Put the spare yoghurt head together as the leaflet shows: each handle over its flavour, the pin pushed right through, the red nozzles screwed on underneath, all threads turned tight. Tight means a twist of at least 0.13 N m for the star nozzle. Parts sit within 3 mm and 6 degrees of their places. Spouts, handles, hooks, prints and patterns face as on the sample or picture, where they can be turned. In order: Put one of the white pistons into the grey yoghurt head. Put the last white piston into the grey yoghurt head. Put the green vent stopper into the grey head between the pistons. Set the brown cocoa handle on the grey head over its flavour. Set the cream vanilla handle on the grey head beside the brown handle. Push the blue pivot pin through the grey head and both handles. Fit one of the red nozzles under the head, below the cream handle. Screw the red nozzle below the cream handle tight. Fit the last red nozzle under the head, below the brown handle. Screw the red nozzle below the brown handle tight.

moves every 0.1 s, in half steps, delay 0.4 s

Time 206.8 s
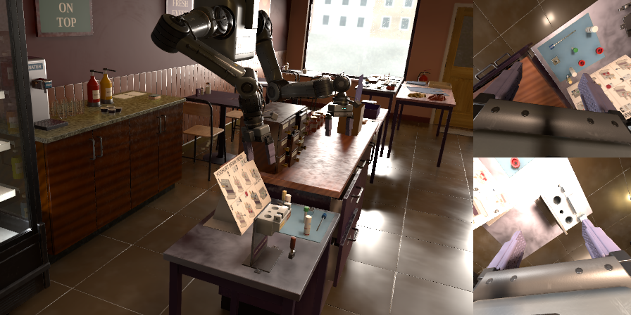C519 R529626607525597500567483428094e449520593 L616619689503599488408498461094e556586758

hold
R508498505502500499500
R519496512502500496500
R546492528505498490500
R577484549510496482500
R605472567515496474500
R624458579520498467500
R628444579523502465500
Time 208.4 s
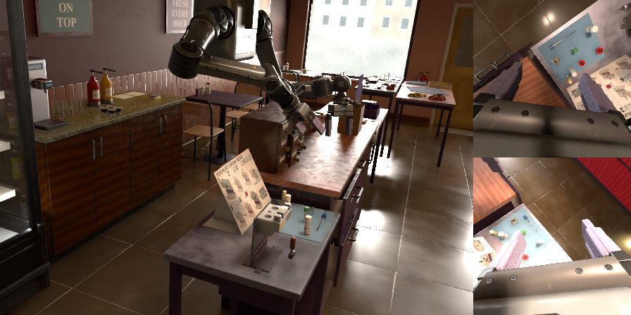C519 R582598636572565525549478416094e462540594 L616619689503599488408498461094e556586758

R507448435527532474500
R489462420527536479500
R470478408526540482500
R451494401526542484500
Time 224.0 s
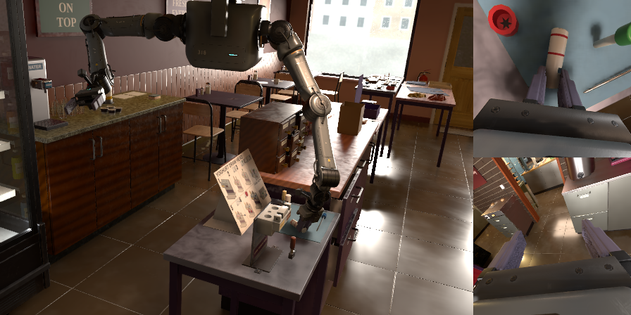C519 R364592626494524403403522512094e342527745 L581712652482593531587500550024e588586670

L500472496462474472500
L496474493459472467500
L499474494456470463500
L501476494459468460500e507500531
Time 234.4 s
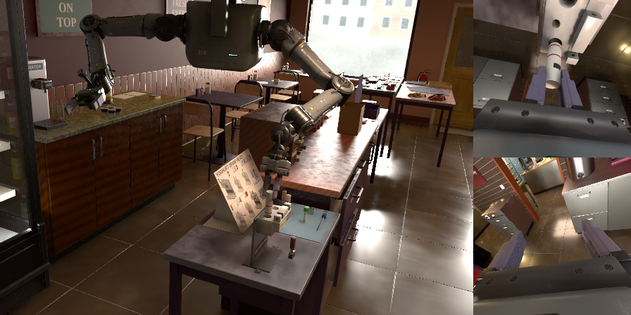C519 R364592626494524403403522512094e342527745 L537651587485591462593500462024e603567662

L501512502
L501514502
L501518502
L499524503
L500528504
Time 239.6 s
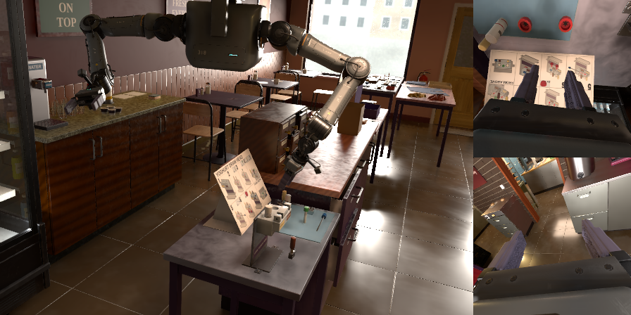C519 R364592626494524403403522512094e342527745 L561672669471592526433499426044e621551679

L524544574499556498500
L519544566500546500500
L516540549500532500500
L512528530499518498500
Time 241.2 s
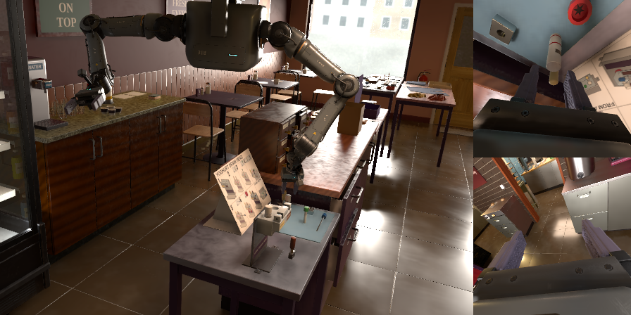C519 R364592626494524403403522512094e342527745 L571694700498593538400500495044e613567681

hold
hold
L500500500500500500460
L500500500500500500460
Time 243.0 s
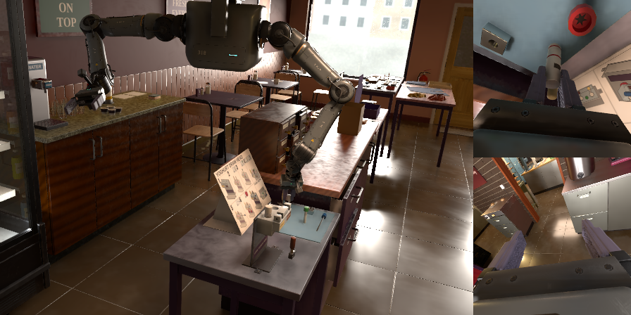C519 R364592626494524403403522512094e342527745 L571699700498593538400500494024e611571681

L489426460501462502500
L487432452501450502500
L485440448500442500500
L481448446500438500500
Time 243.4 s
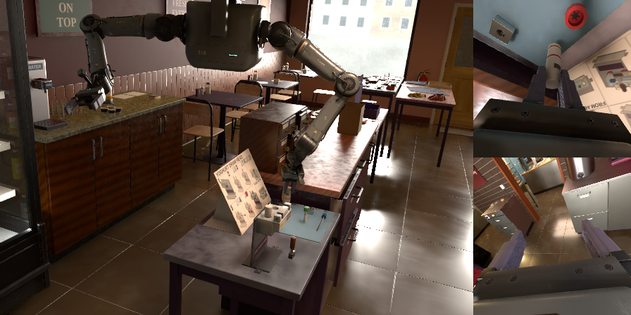C519 R364592626494524403403522512094e342527745 L569684694493593537402500480024e617561680

L482454443501436502500
L484458439501436502500
L483460438500436500500
L482462436500436500500
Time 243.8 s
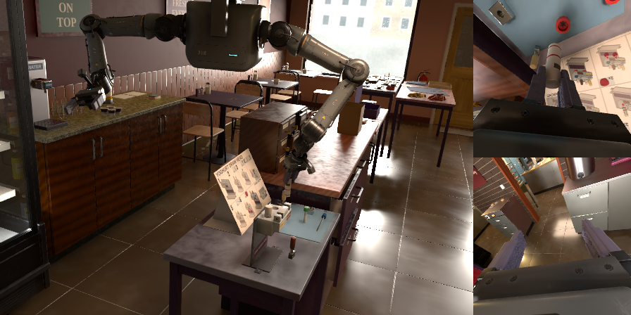C519 R364592626494524403403522512094e342527745 L566672684479593531417500444024e623549681

L481464434501436502500
L482464432500436500500
L482468432500436500500
L482470432500436500500
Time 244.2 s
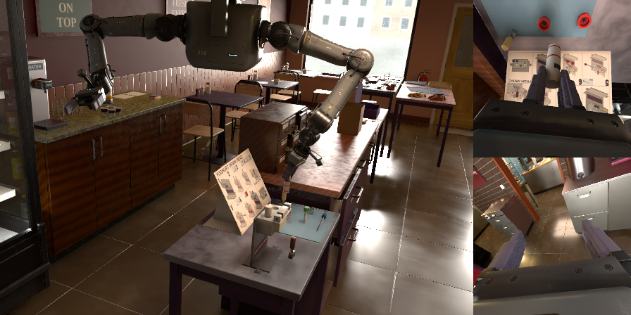C519 R364592626494524403403522512094e342527745 L562663670467593518454500411024e626540682

L483472431500436500500
L482474429498436501500
L482476429500436500500
L481478427500436500500
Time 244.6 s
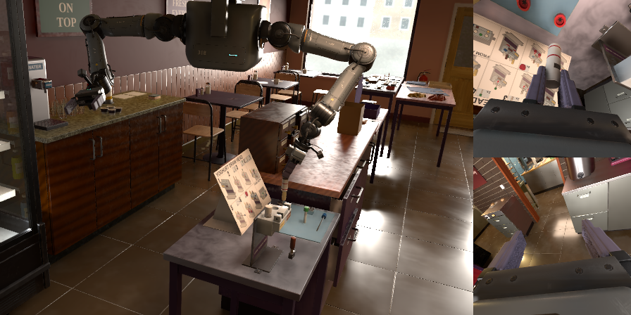C519 R364592626494524403403522512094e342527745 L558655655462593500502500400024e627535682

L481480427500436500500
L481482427500436500500
L481484427500436500500e484536477
L482488424500438500500e481542472
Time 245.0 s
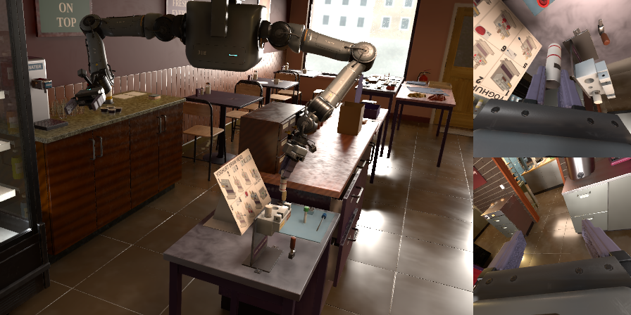C519 R364592626494524403403522512094e342527745 L554650639467593482549500413024e626536681

L482498422500446500500e470554467
L481506423500454500500
L482512432500468500500
L485518446500482500500
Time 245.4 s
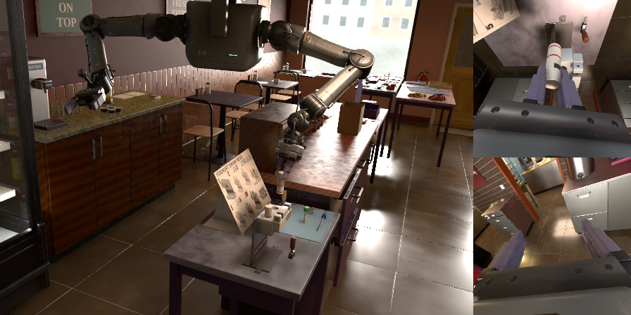C519 R364592626494524403403522512094e342527745 L550646622479592468584500446024e623545677

L491518466500490500500
L496512482
L499506494
L499502498
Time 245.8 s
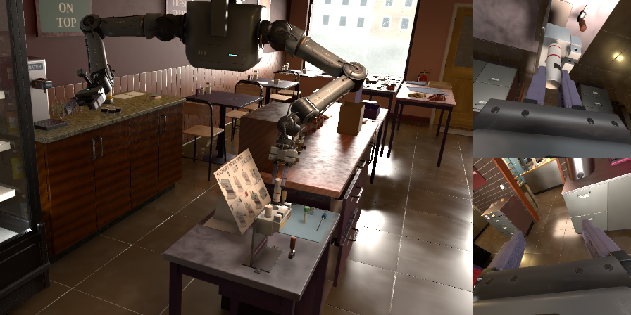C519 R364592626494524403403522512094e342527745 L545650606488593464595500470024e615556670

hold
hold
L501502502
L501504502
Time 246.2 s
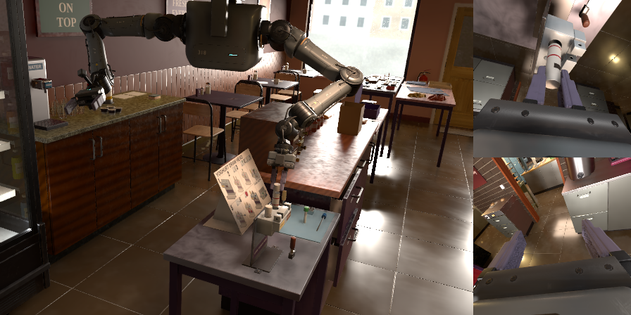C519 R364592626494524403403522512094e342527745 L545651605489592464596500471024e613558668

L500506500
L500510500
L500516500
L501520502
L499522503
L500528504
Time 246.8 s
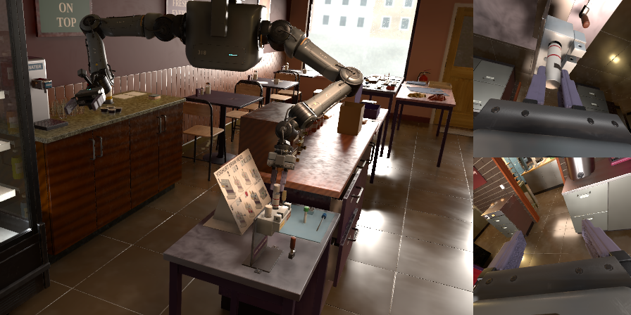C519 R364592626494524403403522512094e342527745 L545652605489592464596500471024e613559669

L500536507
L501542509
L501542509
L501540509
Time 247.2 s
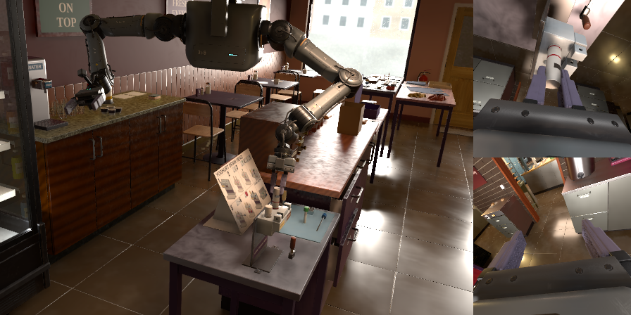C519 R364592626494524403403522512094e342527745 L545656605488592463596501471024e612560669

L499538510
L499536510
L499534510
L500532512
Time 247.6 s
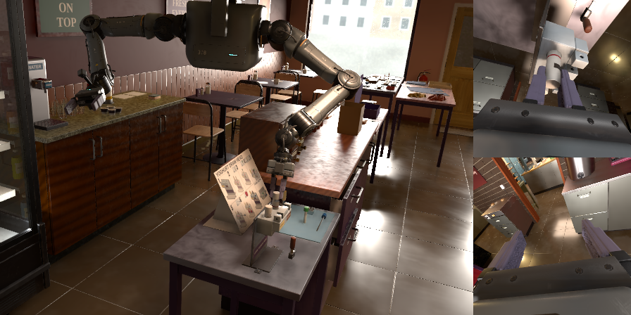C519 R364592625494524403403522512094e342527745 L545661605488592463596500471024e611563670

L500532512
L500530512
L499502503500500500500
hold
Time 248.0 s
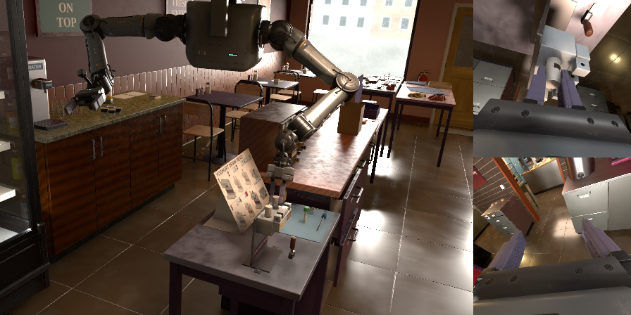C519 R364592625494524403403522512094e342527745 L545664605488592462596500471024e610565670

hold
hold
hold
L499502503500500500510
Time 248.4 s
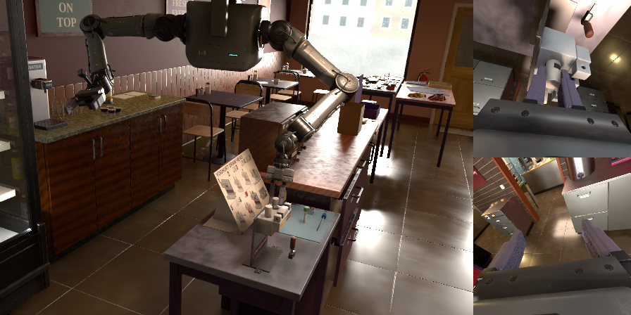C519 R364592626494524403403522512094e342527745 L545665605489592462596500471024e610565670

hold
hold
hold
hold
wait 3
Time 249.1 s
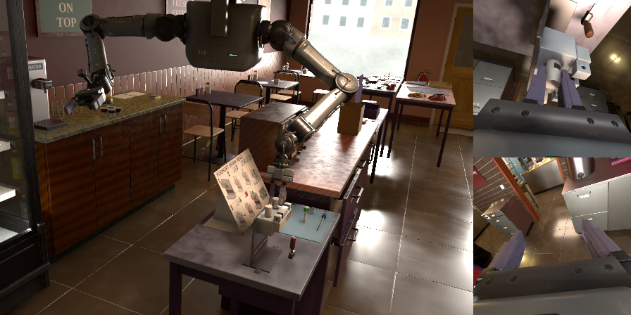C519 R364592626494524403403522512094e342527745 L545665605488592462596500471029e610565670

L500494500
L501488502
L504478507
L509470515500498500500
L524472535502494499500
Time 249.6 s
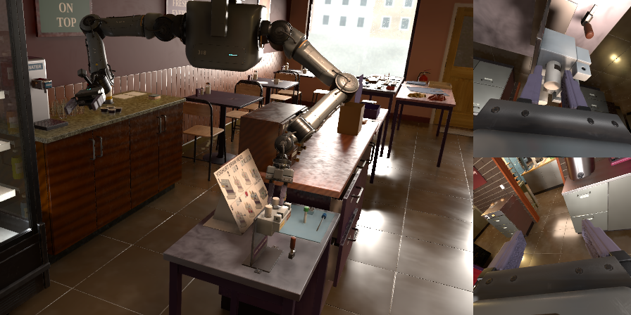C519 R364592626494524403403522512094e342527745 L545665605488592462596500471034e610565670

L537480557503488501500
L551498579504480500500
L560516594506474499500
L562530601506470499500
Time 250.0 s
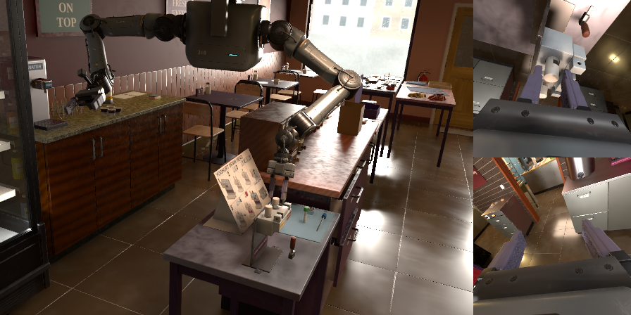C519 R364592626494524403403522512094e342527745 L549658611490592462597500475034e614560672

L562538601506468499505
L563544602507466500500
L563546600506466501500
L562552598506466501500
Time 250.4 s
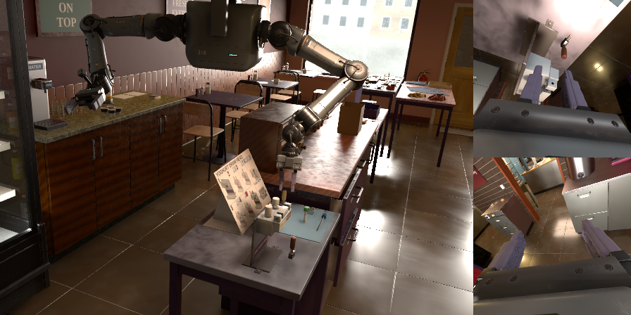C519 R364592626494524403403522512094e342527745 L562662632498594465600500495034e622551680

L560558597507468500500
L555562590506468501500e497518518
L550566582506470501500
L542562565506476501500
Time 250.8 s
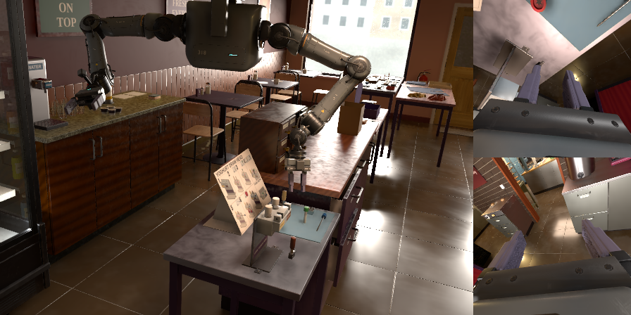C519 R364592626494524403403522512094e342527745 L574672651505595470598500519039e625549687

L530554549503484501500
L518538529500490500500
L508522516
L503510505
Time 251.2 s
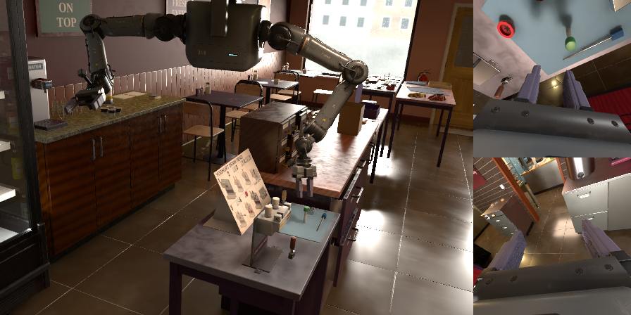C519 R364592626494524403403522512094e342527745 L587687671511597476591500541039e623554691

hold
hold
hold
hold
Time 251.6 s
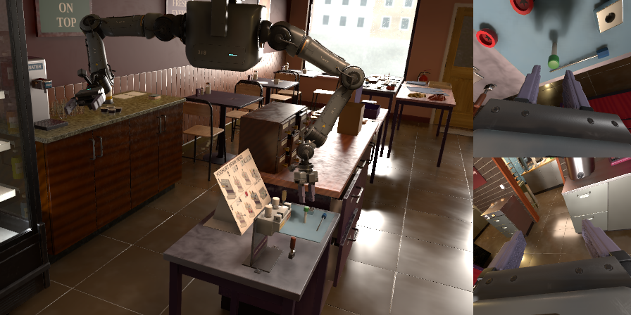C519 R364592626494524403403522512094e342527745 L588692674511597476590500544039e622558694

hold
L502510499
L502524499
L499536498
L499540498
L500534500
L500524500
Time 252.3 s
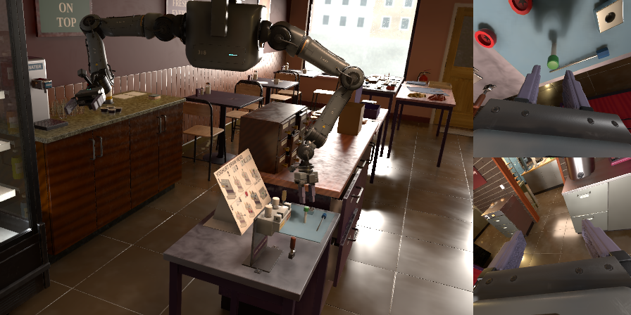C519 R364592626494524403403522512094e342527745 L589693674512597476590500544039e621560694

L500512500
hold
hold
L501500502500500500462
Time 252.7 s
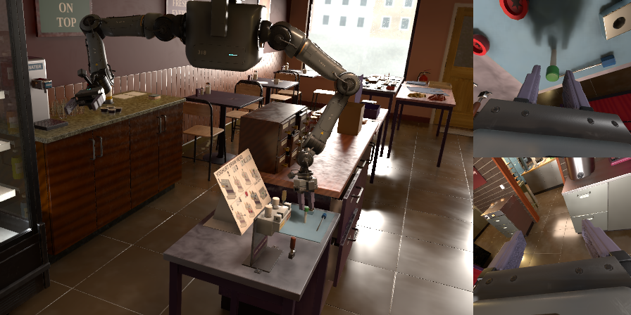C519 R364592626494524403403522512094e342527745 L589702674511597476590500544039e618566695

hold
L500500500
hold
hold
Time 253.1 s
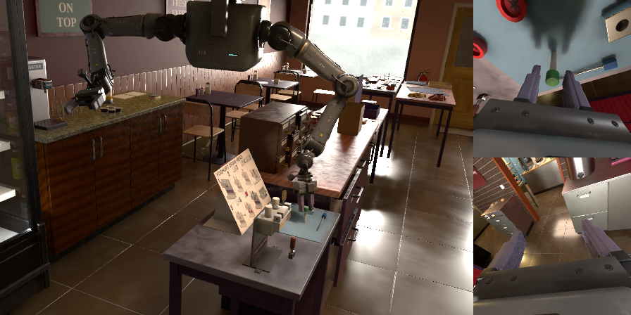C519 R364592626494524403403522512094e342527745 L589702674511597476590500544039e617566695

hold
hold
hold
L500496500
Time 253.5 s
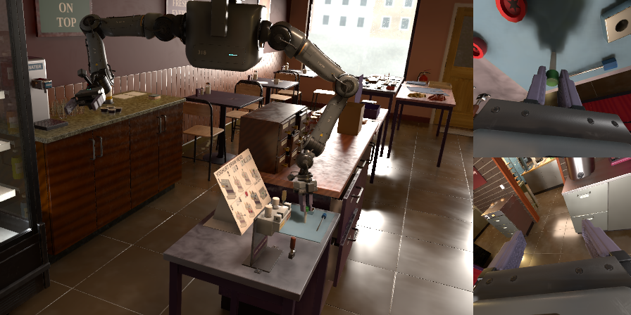C519 R364592626494524403403522512094e342527745 L588702674511597476590500544020e617566695

L500488500
L500476500
L502462499
L499440494
L494422490501502502500
L487406480501508502500
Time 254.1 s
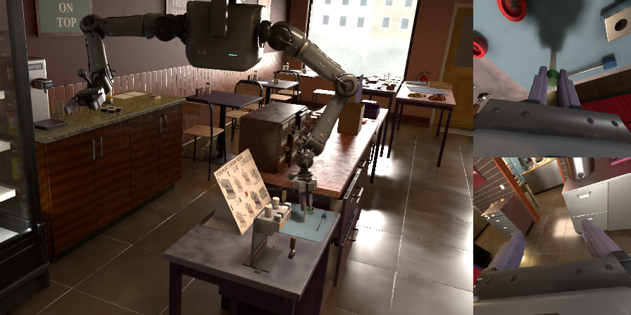C519 R364592626494524403403522512094e342527745 L588700674511597476590500544019e619564695

L481398469500514500500
L473396456500520500500
L466398444500526500500
L457406430500530500500
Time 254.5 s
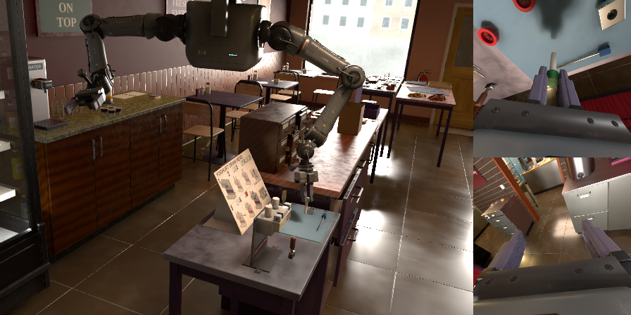C519 R364592626494524403403522512094e342527745 L587685672511597477591500542019e625550692

L451414424500530500500
L447424417500530500500
L447432413500530500500
L444440408500530500500
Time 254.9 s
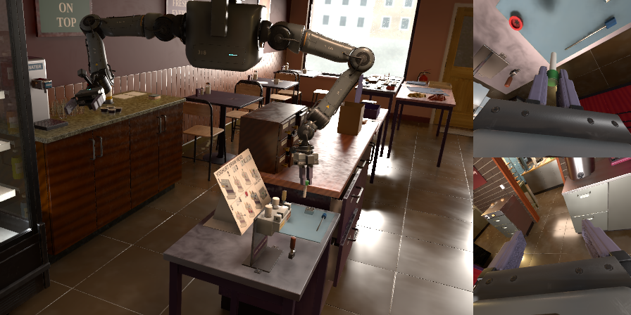C519 R364592626494524403403522512094e342527745 L581662661507597475596500526019e628534686

L439448404502532499500
L438460402502532499500e472568458
L438472399500530500500e461570449
L436486399500530500500
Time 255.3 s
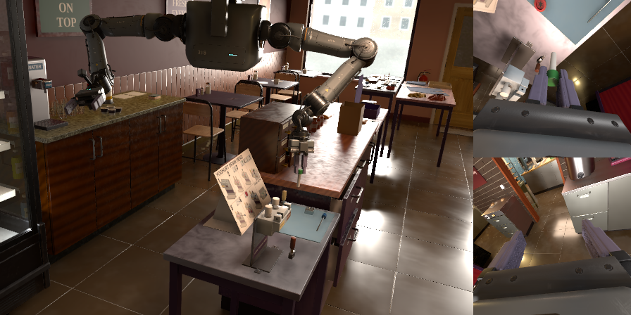C519 R364592626494524403403522512094e342527745 L569646642500596474600500503019e627534682

L435502401499528498500
L442526409499524498500
L449546421500520500500
L463556443500514500500
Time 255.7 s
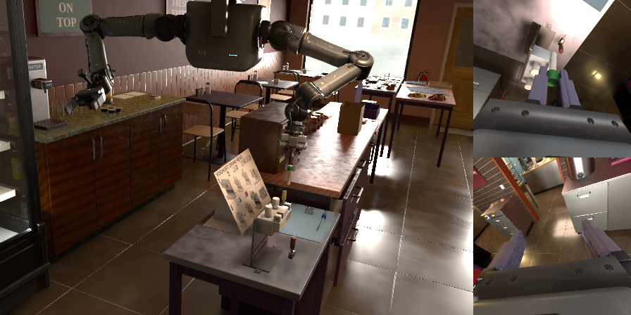C519 R364592626494524403403522512094e342527745 L555638620494597475598501479019e619549671

L477556462500508500500
L490544480497504499500
L498526492
L500514500500500500500
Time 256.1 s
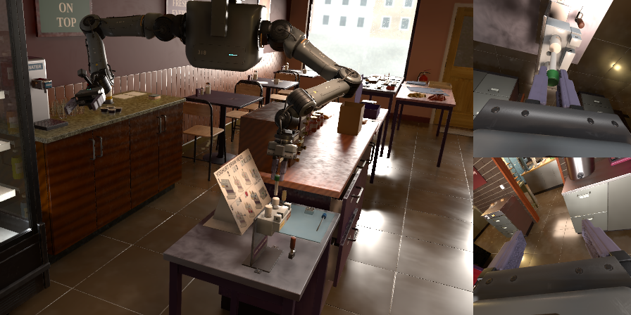C519 R364592626494524403403522512094e342527745 L541646600490597477592501461019e605563661

hold
hold
hold
hold
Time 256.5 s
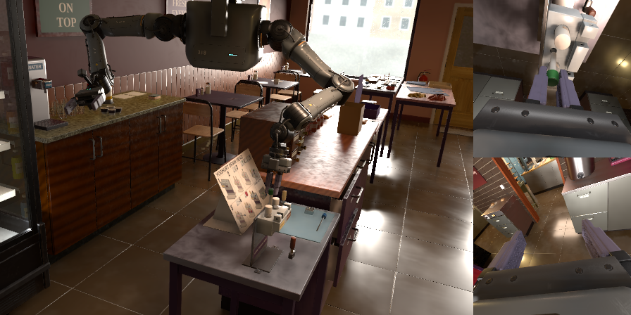C519 R364592626494524403403522512094e342527745 L539652597489597476591500459019e602566660

L500502500
L500508500
L500512500
L499516503
L499520503
L499526503
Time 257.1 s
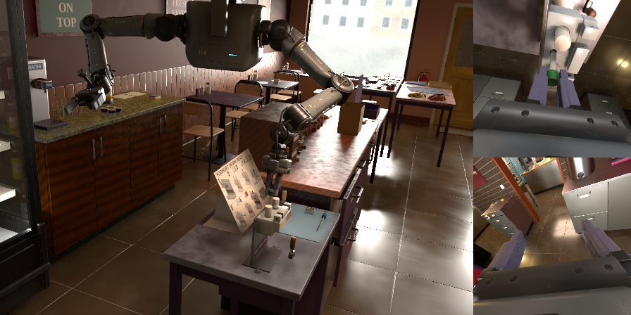C519 R364592626494524403403522512094e342527745 L539653597489597476591500459019e602567660

L500530504
L501532506
L501532506
L500532507
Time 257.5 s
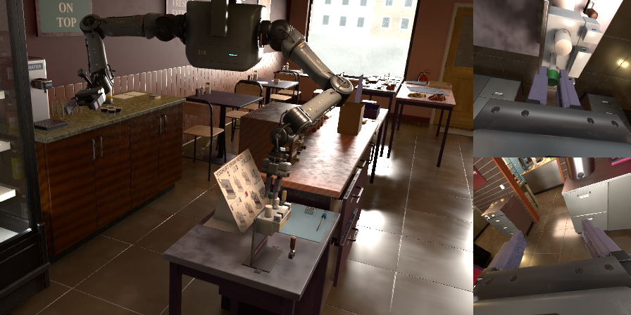C519 R364592626494524403403522512094e342527745 L539657597489597476591500459019e601568661

L501528509
L501526509502500499500
L501524509
L502522511
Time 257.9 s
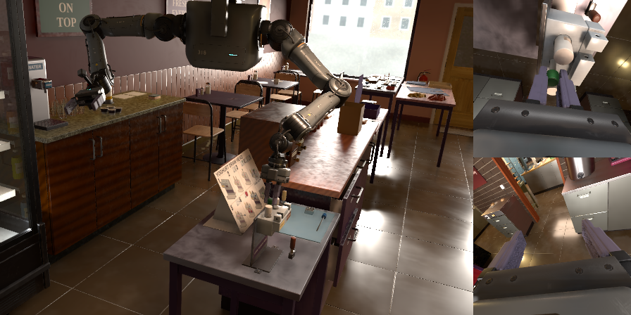C519 R364592626494524403403522512094e342527745 L539663597489596476591500459019e600570662

L502518511
L502520511
hold
hold
